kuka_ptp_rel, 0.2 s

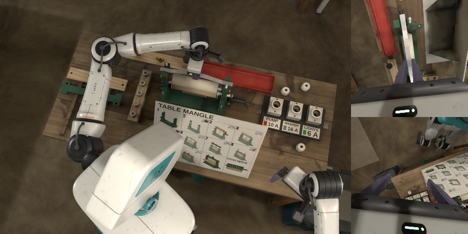R joints 128 60 -97 103 -65 110 -133, 393 -310 1150, 0 0 -100, 0 100 0, 128. L joints 104 36 -98 79 -79 93 -18, 538 221 1011, -1 0 -100, -87 -50 1, 15. Torso joints 368. Base. Camera 94 -146 2214, 21 24 -95, 70 -71 -3

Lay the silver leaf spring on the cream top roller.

L: PTP_REL {A1 -1.51, A2 0.25, A3 -0.46, A4 0.70, A5 -0.97, A6 -1.64, A7 0.33}
L: GRIP(0.2)
